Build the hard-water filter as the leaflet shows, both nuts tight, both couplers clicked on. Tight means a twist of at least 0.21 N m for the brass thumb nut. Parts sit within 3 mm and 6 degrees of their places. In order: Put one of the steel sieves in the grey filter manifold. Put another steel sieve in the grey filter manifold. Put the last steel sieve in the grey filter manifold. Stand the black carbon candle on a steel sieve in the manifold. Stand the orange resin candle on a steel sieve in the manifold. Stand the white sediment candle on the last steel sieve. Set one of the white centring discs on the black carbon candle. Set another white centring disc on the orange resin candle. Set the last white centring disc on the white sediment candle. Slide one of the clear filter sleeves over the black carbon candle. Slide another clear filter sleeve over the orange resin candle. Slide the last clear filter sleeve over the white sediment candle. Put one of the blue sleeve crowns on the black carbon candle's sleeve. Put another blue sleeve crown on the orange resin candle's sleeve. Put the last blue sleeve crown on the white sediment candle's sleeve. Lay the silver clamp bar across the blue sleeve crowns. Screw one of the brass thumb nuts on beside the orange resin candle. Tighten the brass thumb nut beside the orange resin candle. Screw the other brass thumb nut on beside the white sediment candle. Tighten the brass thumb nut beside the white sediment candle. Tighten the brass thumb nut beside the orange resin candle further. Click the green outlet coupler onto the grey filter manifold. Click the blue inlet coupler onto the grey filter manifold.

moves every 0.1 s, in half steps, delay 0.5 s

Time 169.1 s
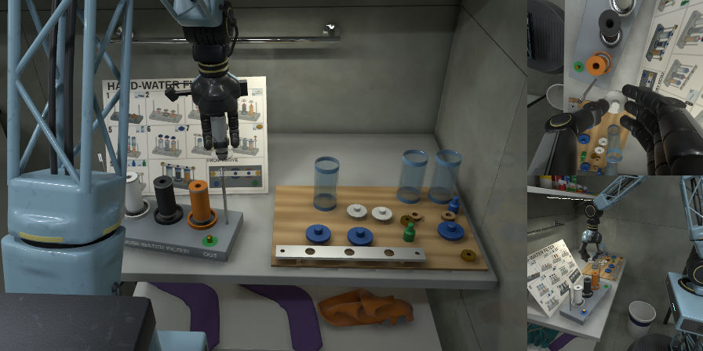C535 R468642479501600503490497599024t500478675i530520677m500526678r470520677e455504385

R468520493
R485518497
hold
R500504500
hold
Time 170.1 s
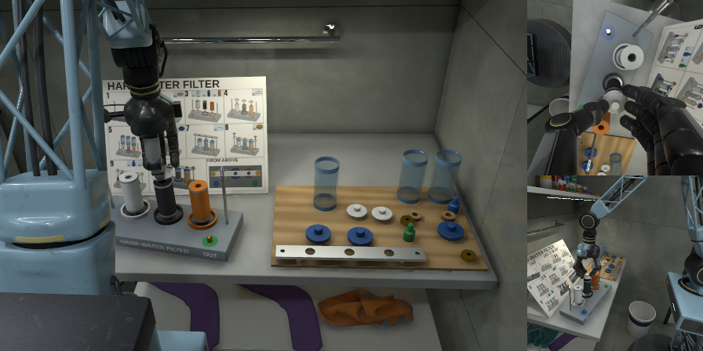C535 R437649473500600502490498599024t500478675i530520677m500526678r470520677e445504385

R500514497
R500514497
R500512500
R500508500
hold
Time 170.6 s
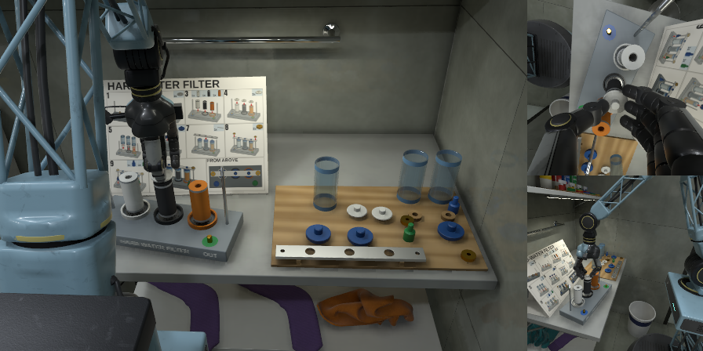C535 R438651473499600502490498599024t500478675i530520677m500526678r470520677e446504386

hold
hold
R501500502t500503499i500501500m500495499r500501500
Rt500498500i500504500m500498499r500504500
Rt500493501i500508501m500502500r500507501
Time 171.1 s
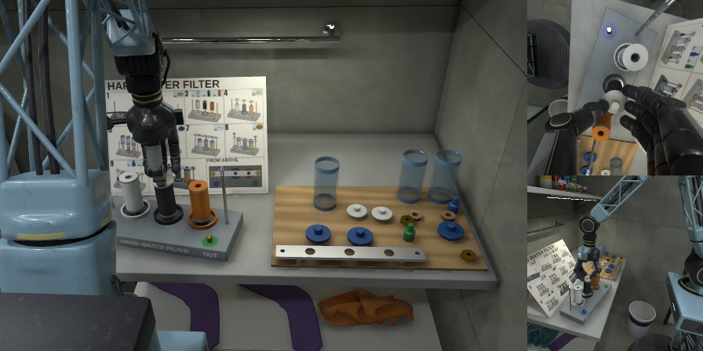C535 R438654472499600501490498599024t500478675i530520677m500526678r470520677e446505388

Rt500491501i500508501m500503500r500508501
R500498500t500492501
R500494500
R500474500
R507456499
R542444501500504500500
R582446505500506500500
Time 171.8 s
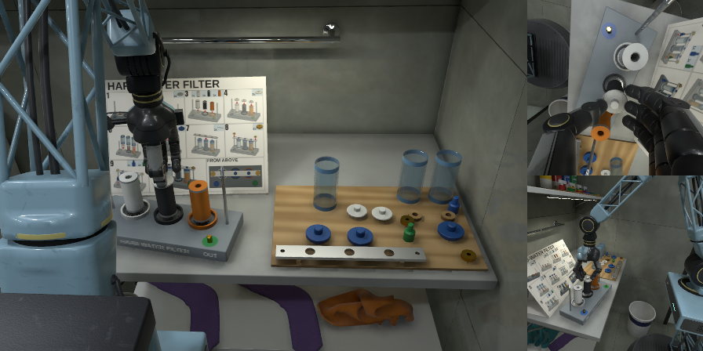C535 R438654473499600502490498599030t500473675i530526678m500527678r470526678e446505388

R607454508500508500500
R617462507500508500500
R622470506500508500500
R624478507500508500500
R624496507500508500500
